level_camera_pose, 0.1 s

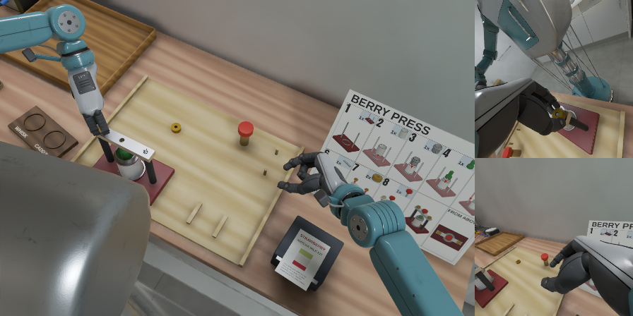R 137 735 403, -71 67 23, 31 0 95, 15, tips 15 25 125, 15 68 126, 7 44 74. L -274 780 546, 0 100 0, -46 0 89, 20, tips 15 -29 124, 21 -64 125, 4 -63 125. Camera 960, 4 86 51, 100 -5 0
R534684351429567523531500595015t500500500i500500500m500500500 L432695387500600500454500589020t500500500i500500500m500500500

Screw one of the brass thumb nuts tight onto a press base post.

R534684351429567523531500595016m499500500 L431695386500600500492500600005t501489497i500507498m500504499
